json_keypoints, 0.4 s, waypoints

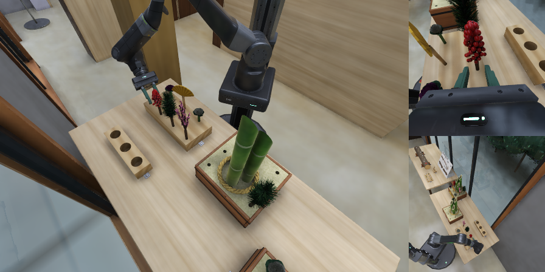R 348 -396 125, 50 64 -59, 79 -62 0, 37. Camera 880 37 736, -55 -19 -82, -33 95 0
{"arm": {"points": [287.9, -471.8, 196.1, 325.4, -378.0, 125.4, 369.9, -413.0, 125.3]}}

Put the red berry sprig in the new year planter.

{"arm": {"points": [313.1, -438.6, 165.8, 350.6, -344.8, 95.1, 395.1, -379.8, 95.0]}}
